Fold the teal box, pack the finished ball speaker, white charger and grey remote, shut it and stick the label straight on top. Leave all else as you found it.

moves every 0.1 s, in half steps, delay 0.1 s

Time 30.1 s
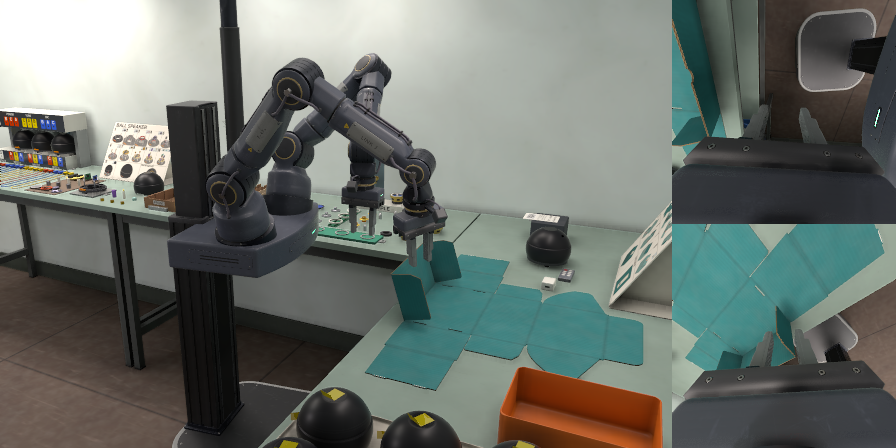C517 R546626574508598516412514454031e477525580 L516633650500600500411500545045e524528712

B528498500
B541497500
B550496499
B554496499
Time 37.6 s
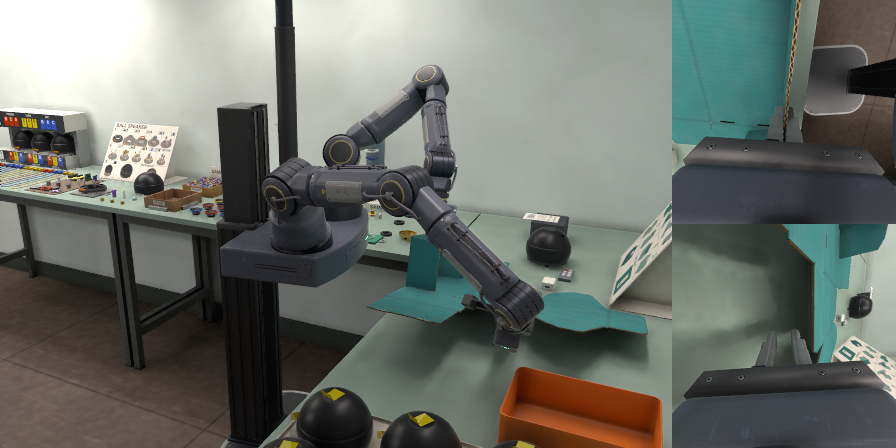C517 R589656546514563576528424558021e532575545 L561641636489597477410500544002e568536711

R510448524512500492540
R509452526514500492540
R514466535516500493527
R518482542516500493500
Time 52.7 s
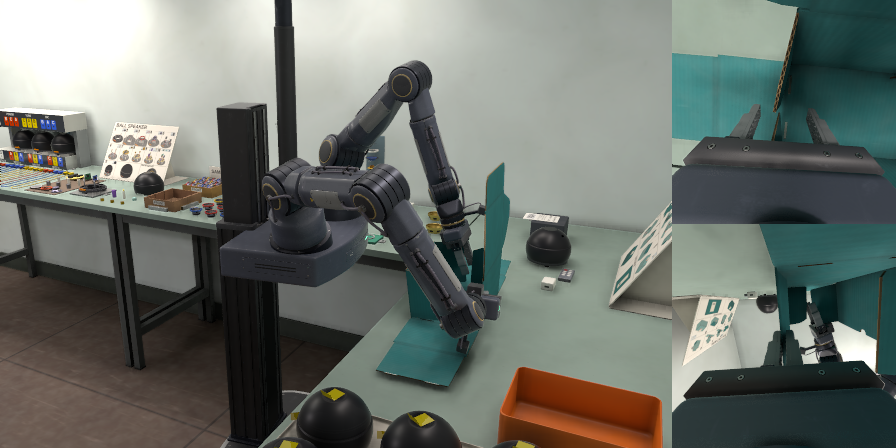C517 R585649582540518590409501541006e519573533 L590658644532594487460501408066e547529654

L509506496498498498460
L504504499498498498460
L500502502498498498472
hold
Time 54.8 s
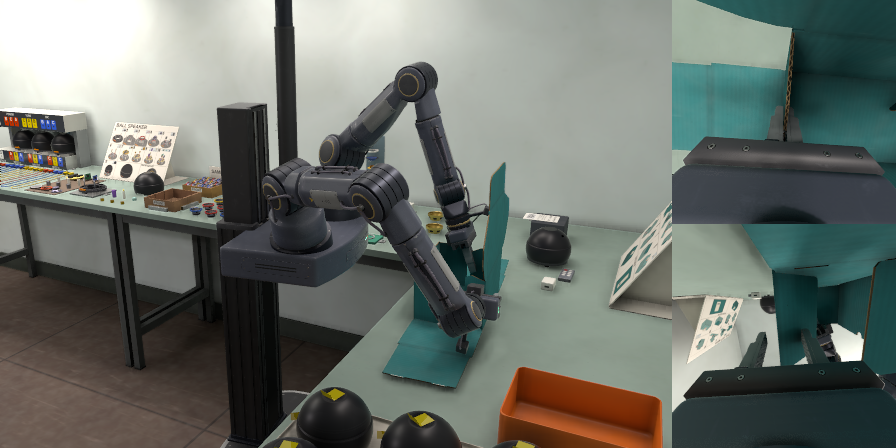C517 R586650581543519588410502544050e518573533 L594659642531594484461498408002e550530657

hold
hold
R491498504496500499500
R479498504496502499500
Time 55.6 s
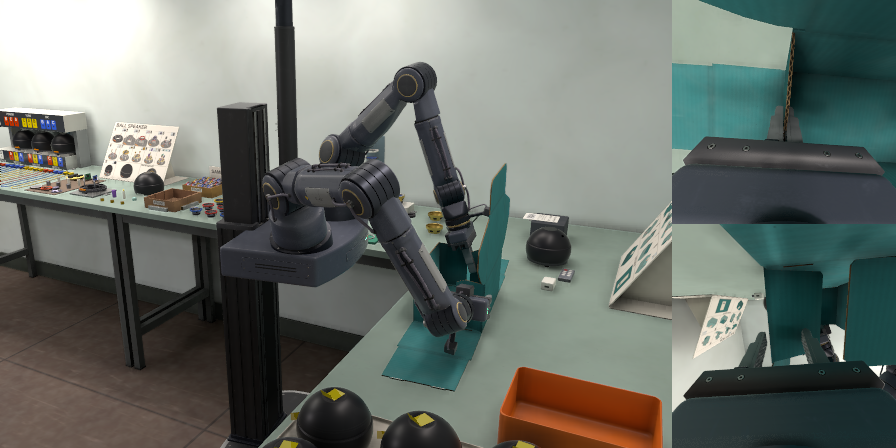C517 R581650579548520586412504548050e512570530 L594659641532594486461500408002e549530656

R459478470480496486460
R465474493475486483460
R472472509473480483468
R475472514473480483500
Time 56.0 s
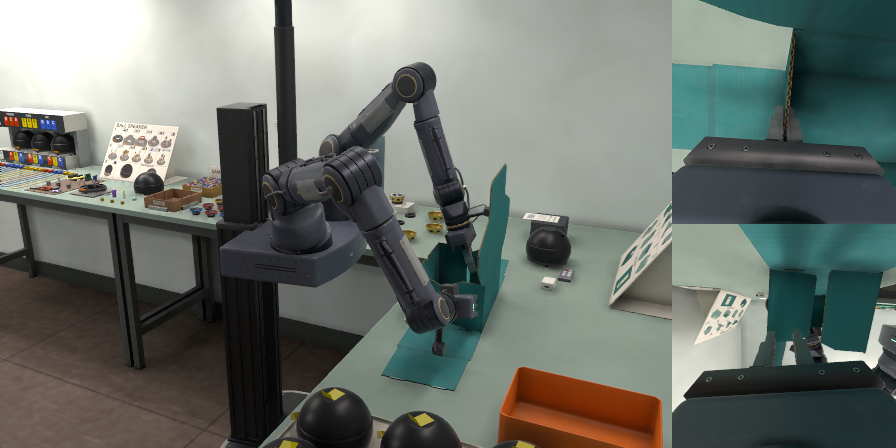C517 R572646569550526583413519546017e505562528 L594659641532594486461500408002e549530656

R473470513471480482500
R473472511473480483500
R473470511473480481500
R473470511473480481500
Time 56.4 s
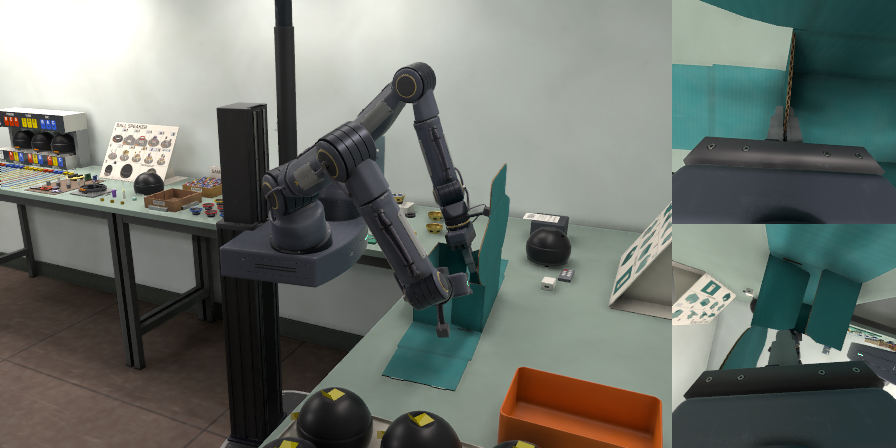C517 R567641571543536583412536530000e502551531 L593659641532594486461500408002e549530655

R477472512473480483500
R481476513473480483500
R491484517475480481500
R502492521475478481500
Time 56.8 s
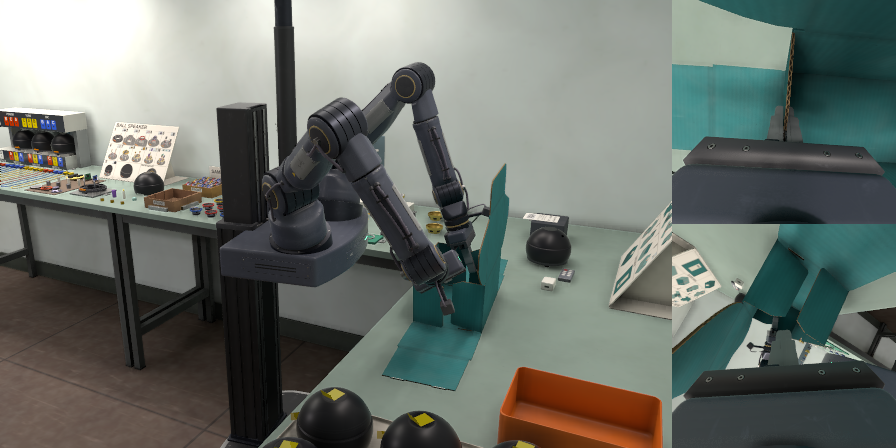C517 R561634574536548580416554505000e498540536 L593659642533594486461500408002e548530655

R514498525475476481500
R517500526475476481500
R519502526477478481500
R519502526477478481500
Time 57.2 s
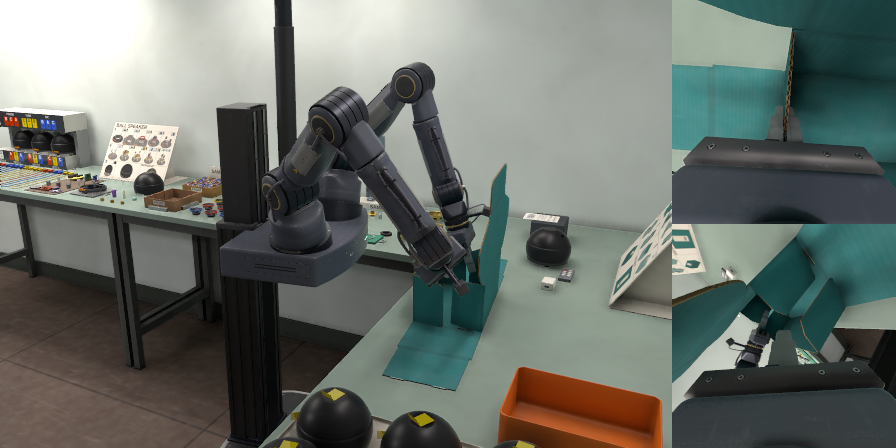C517 R563634578530558576426564480000e499537539 L593659642533593486461500408002e548530654

R519502528476476479500
R519502528476476479500
R519504526477478481500
R520502524477478481500
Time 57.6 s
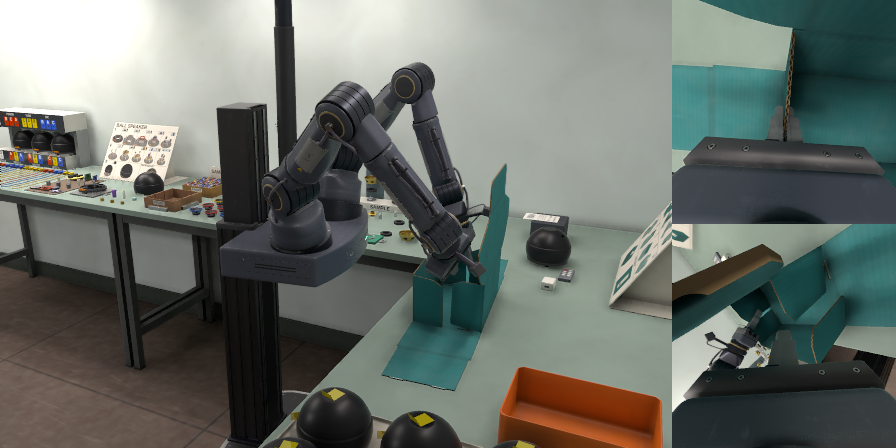C517 R567634583527566570442569457000e502535542 L593659642533593486461500408002e548530654

R520502524477478481500
R520502524477478481500
R516502521479482484500
R511500514486488489500
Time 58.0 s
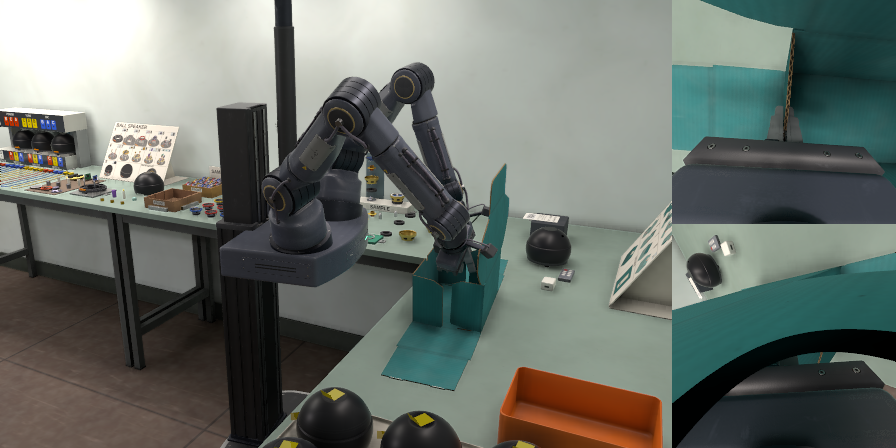C517 R571635588526573563458568439000e506533546 L593659642533593486461500408002e548530654

R506498509493492493500
R503500505496496497500
hold
hold
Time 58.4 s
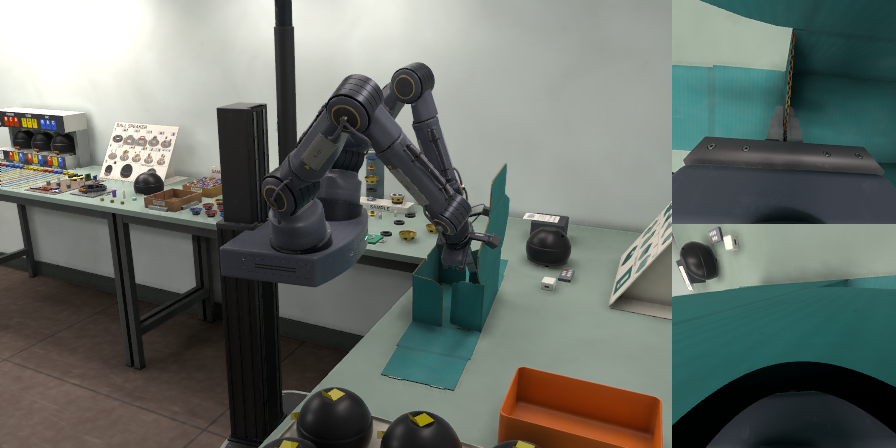C517 R574636590526577559469564430000e507532548 L593659642533593486461500408002e548530654

hold
hold
hold
hold
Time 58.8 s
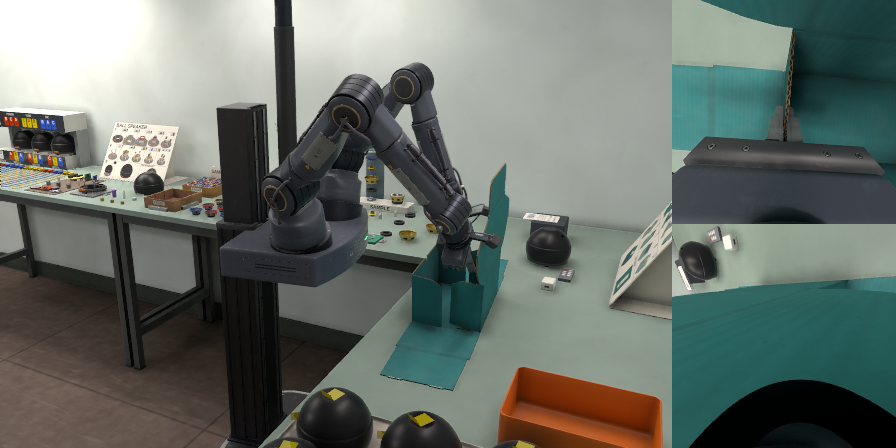C517 R574636590526577559469564430000e507532548 L593659642533593486460500408002e547530654

hold
hold
hold
R506512511
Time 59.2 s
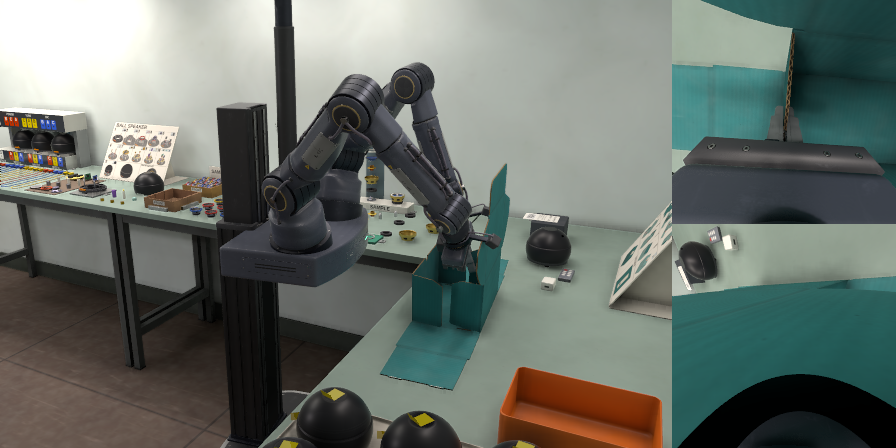C517 R574636590526577559469564430000e507532548 L593659642533593486461500408002e547530653

R515526519
R519538526500498498500
R520544524
R508532500
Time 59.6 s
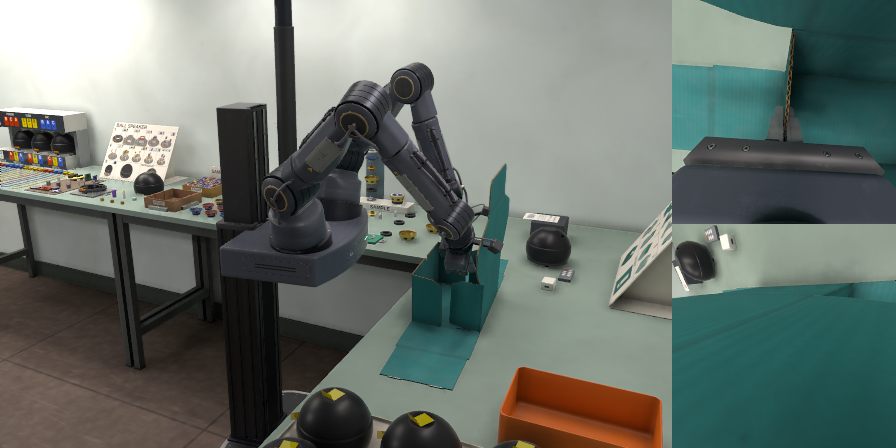C517 R576641594526576559470564430000e512536547 L593659642533593486461500408002e547530653

R491516472
R478504455
R476500453
R479498451
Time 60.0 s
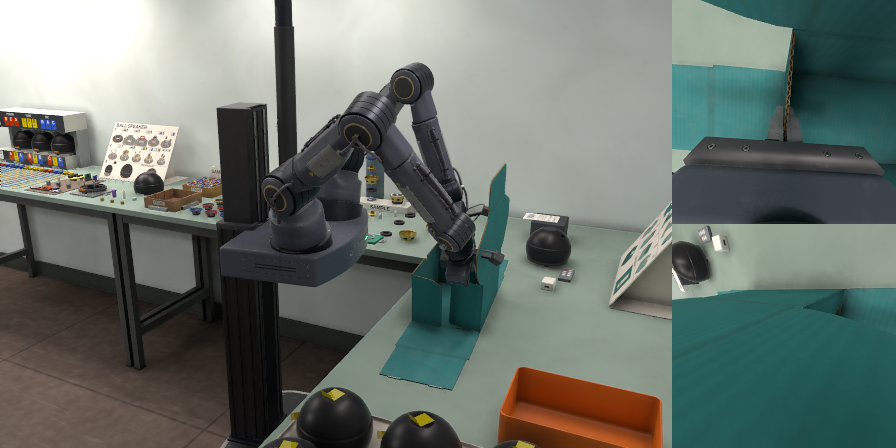C517 R576645590526576559470565430000e512540544 L593659642533593486460500408002e547530653

R478492453
R473478458
R470462464
R470456464
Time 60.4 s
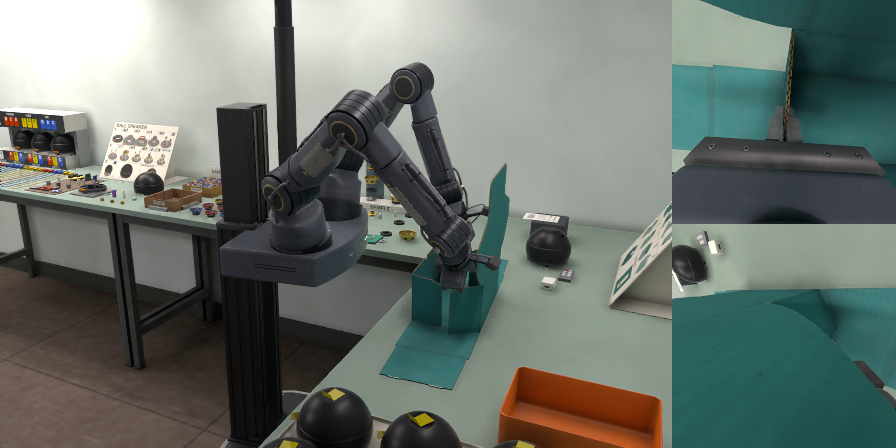C517 R571643579526576559470565430000e506538542 L593659642533593486461500408002e547531653

R469456457
R462462442502498500500
R455464426504498499500
R451468417504500499500
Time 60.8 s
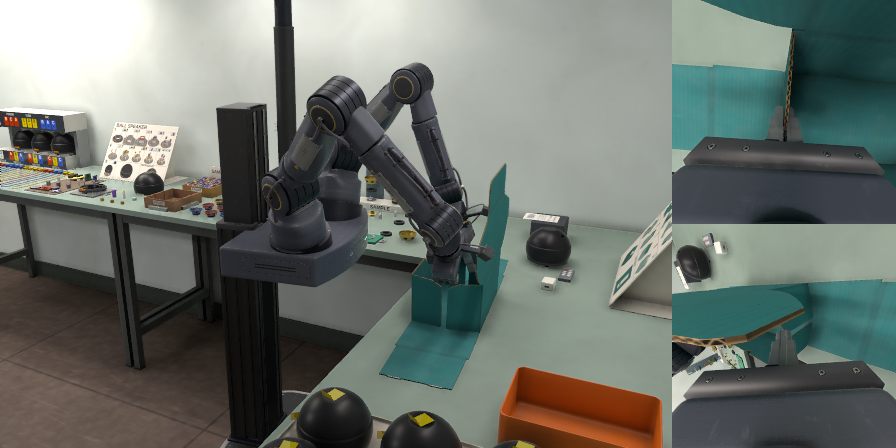C517 R564634569526576560470565430000e497532542 L593659642533593486461500408002e547531653

R449470415504500499500
R448470413505500497500 L504506501495500503500
R447470415505500497500 L504506503489502506500
R449470415504500499500 L505508507480502508500e547502554
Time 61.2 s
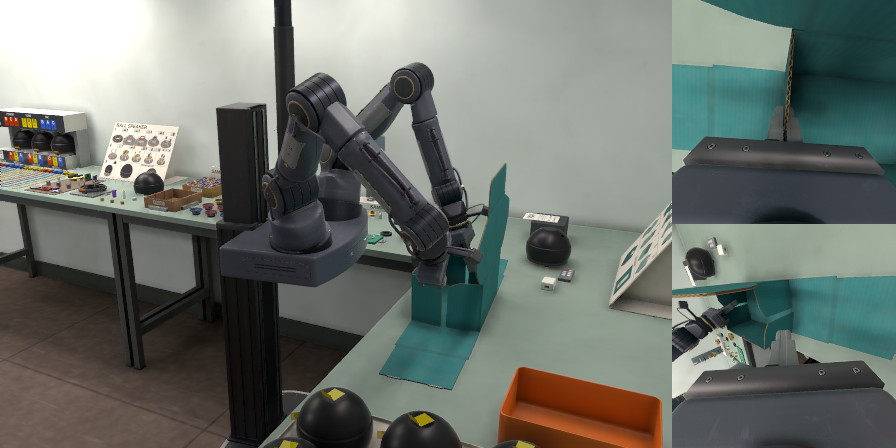C517 R554628550527573562472568432000e488530540 L593659642533593485461499408002e548530654

R451472415504500499500 L506508509473500513500e561506577
R449480415504500499500 L508508512469500514500e567510594
R450496419507500497500 L508508512471500513500e563516598
R466536443 L506508509478500510500e546518578
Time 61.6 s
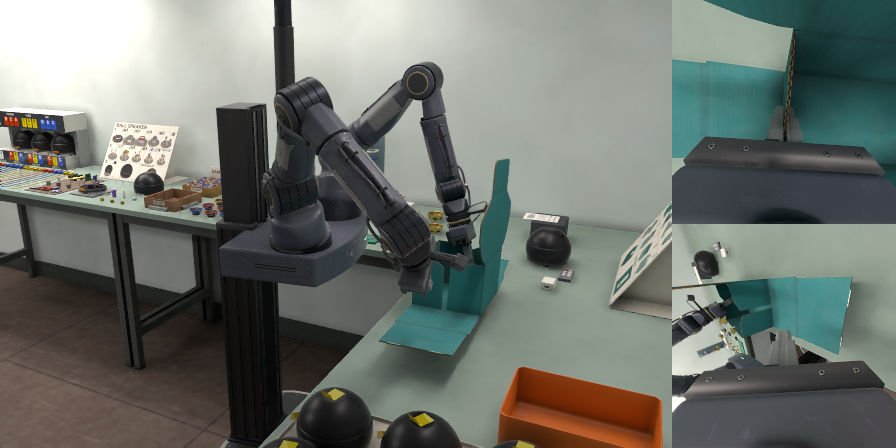C517 R543622531528571565472571435000e482533537 L594659644526591469461481410002e558530669

R482576468504500499500 L503508505484500507500
R497592495504500499500 L502506500491500504500
R507582518502500498500
R518550544500500498500
